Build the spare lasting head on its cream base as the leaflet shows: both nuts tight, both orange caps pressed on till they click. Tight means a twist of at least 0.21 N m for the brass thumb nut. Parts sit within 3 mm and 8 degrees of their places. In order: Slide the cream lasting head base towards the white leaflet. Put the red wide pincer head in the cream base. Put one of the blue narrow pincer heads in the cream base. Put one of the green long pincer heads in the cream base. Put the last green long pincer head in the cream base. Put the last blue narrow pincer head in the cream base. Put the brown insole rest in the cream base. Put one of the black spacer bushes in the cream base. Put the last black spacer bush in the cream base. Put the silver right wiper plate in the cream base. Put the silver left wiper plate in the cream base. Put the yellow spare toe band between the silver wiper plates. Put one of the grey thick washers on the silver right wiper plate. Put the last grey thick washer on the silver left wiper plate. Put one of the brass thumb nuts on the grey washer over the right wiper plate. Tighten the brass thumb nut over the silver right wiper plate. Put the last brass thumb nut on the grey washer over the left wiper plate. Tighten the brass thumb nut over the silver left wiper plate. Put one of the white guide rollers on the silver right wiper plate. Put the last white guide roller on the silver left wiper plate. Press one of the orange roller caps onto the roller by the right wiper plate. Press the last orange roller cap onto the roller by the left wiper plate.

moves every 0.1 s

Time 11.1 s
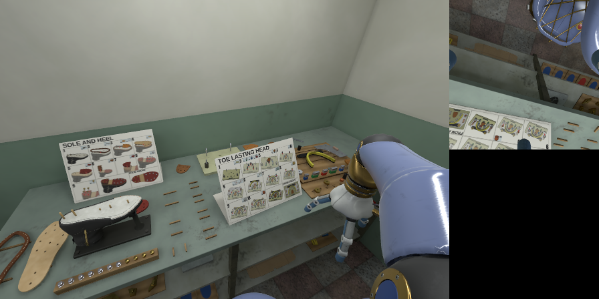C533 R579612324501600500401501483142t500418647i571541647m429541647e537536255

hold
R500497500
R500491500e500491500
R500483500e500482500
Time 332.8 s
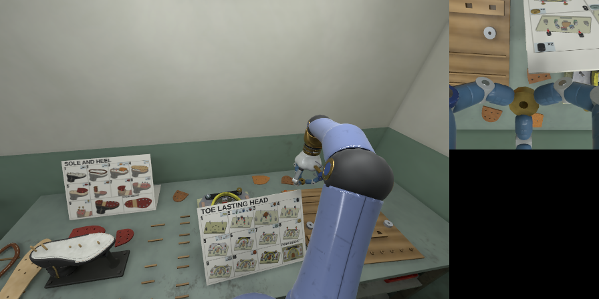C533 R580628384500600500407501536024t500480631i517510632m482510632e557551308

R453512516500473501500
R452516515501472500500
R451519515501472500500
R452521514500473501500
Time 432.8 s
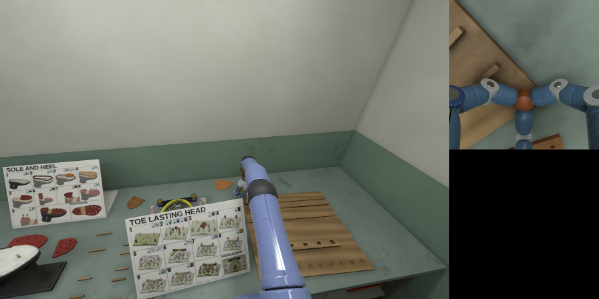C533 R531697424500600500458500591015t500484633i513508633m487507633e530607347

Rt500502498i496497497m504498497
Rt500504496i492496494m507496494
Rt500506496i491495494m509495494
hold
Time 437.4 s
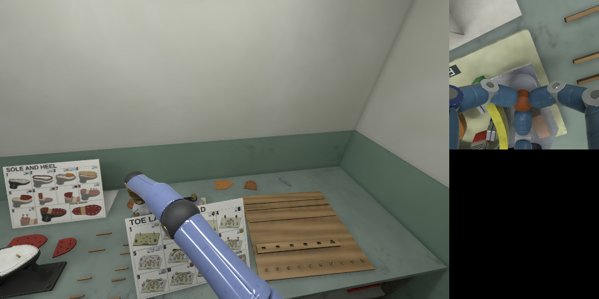C533 R418681375500600500424500565013t500484632i512507631m487506632e475599320

R500505500
R501503500
R501503500i494494496m507497496
R500500500
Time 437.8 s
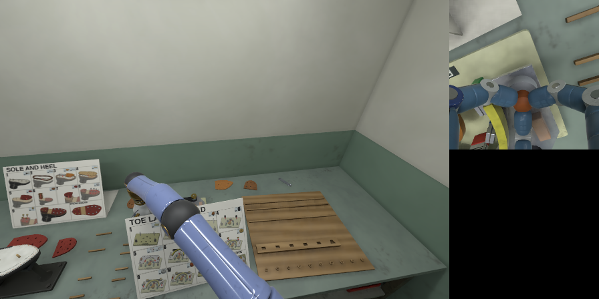C533 R418682375500600500424500565013t500484632i512507631m488506631e474599320

hold
R500500500
hold
hold
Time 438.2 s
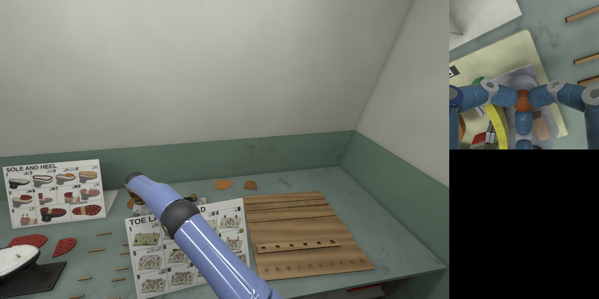C533 R418682375500600500424500565013t500484632i512506632m488506631e474599320

hold
R500501500t500509494i489493491m510493493
R500503500t500512493i485491488m514491490
R500505500t500512492i485491487
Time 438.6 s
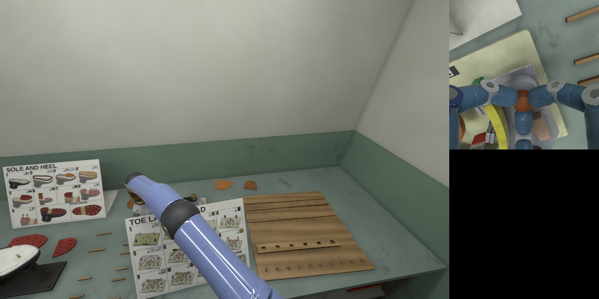C533 R418682375500600500424500565012t500485631i512506631m488506631e474600320

R500507500
R500507500
R500507500i485491488
hold
hold
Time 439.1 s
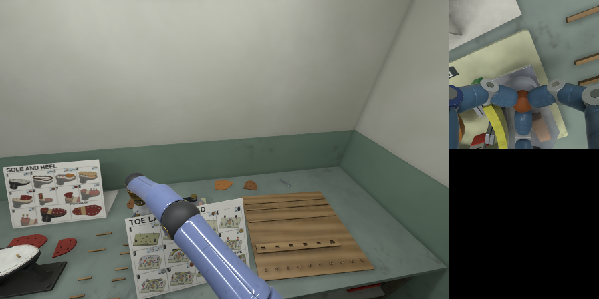C533 R417682375499600500424500565013t500484631i512506631m488506631e474600320

R499501501500500500500
hold
hold
R500501500
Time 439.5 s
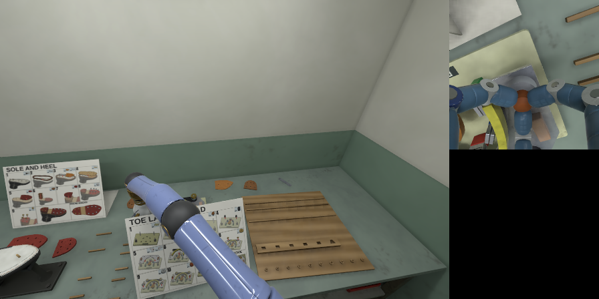C533 R418682375499600500424500565012t500484631i512505631m488506631e474600320

R500500500
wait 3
Rt500510494i488494492m511493492
Rt500503498i496498498m504497498
Rt500499500i501500500m500500501
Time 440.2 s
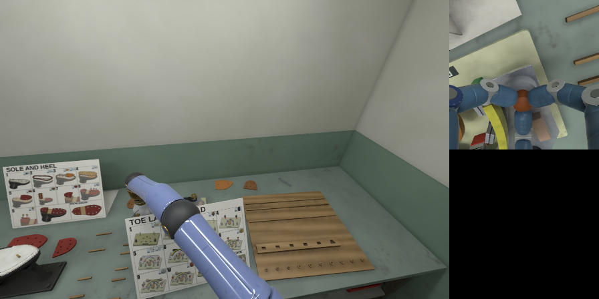C533 R418682375499600500424499565013t500484632i512506631m488506632e475599320

Rt500498500i501501500m499501500
Rt500498500i502501500m499501500
Rt500498500i502501500m498501500
Rt500495500i506504500m494504500
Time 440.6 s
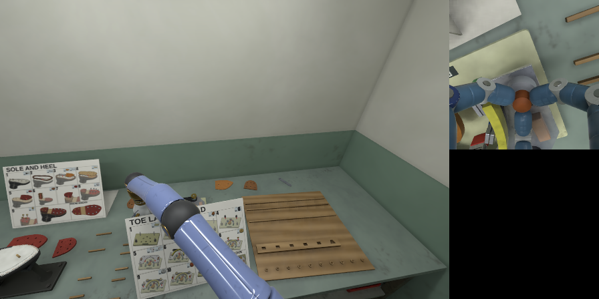C533 R418682375499600500424500565017t500481632i514507631m486507632e475599320

Rt500489500i510507501m488508500
Ri510507501m488508500
Rt500493501m492505500
R500499500
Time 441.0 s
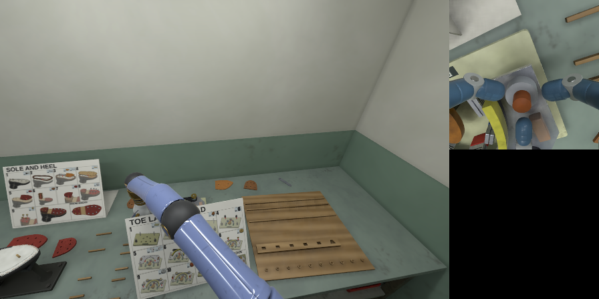C533 R418682375500600500424500565043t500470632i525514632m474515632e475599320

R500495500i502502500
R501488500
R501476500
R501465499
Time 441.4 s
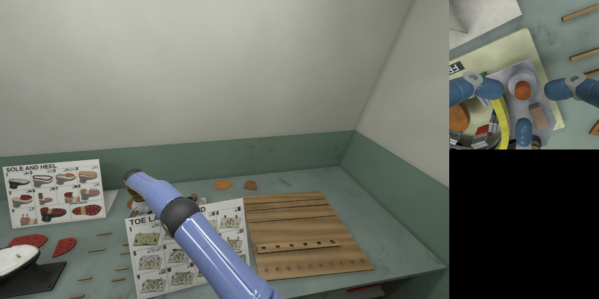C533 R418675375499600500424499565045t500470633i526515632m474515632e475597319

R500456500
R500455500
R500462500
R500473500
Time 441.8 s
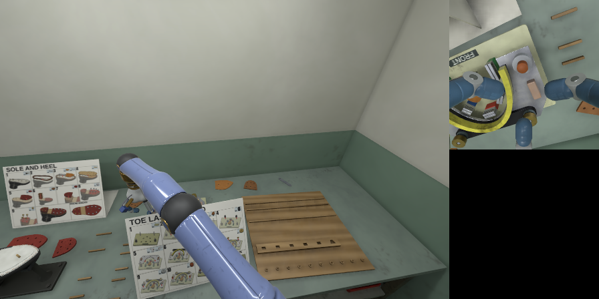C533 R418658375499600500424499565045t500470633i526515632m474515632e476591318

R501487500
R501496500
hold
hold
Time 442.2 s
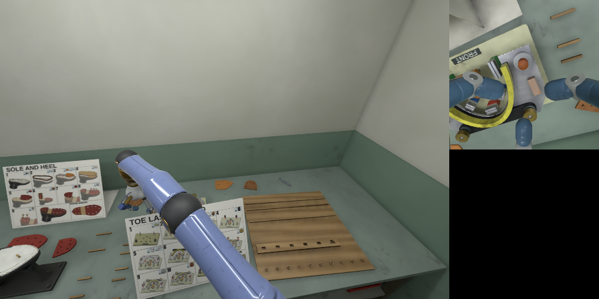C533 R418656375499600500424499565045t500470633i526515632m474515632e477591318

hold
hold
hold
hold
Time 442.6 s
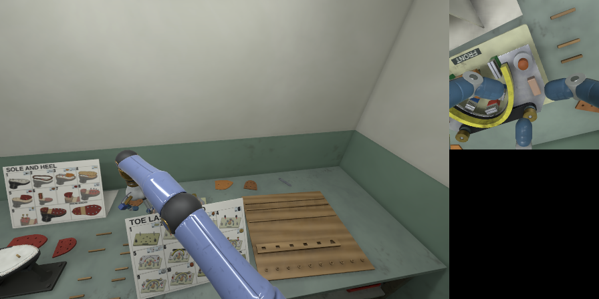C533 R418656375500600500424500565045t500470633i526515632m474515632e477591318

hold
hold
hold
hold
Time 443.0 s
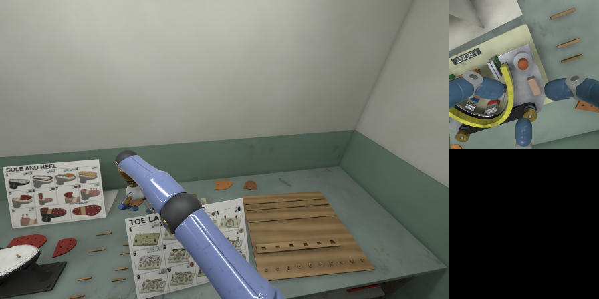C533 R418656375500600500424500565045t500470633i526515632m474515632e477591318

done
